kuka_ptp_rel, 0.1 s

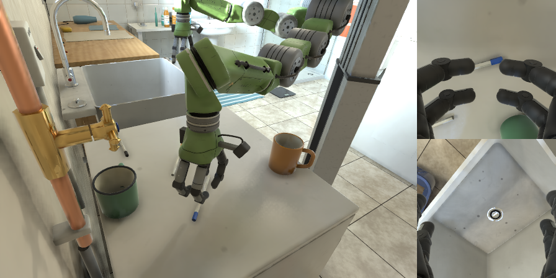R joints -26 59 35 14 127 139 63, 632 72 982, 0 0 -100, 0 100 0, 126, tips 18 -74 147, 18 74 147, -18 74 147, -18 -74 147. L joints 66 62 10 35 128 130 -38, 320 794 919, -5 10 -99, 24 97 8, 23, tips 18 20 131, 18 -19 131, -18 -19 131, -18 19 131. Torso joints 625. Camera 228 1138 1291, 20 -80 -56, -96 -27 5

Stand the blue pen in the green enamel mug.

L: PTP_REL {A1 0.05, A2 -1.34, A3 1.31, A4 0.47, A5 0.85, A6 -0.61, A7 -6.21}
L: GRIP(23.5)
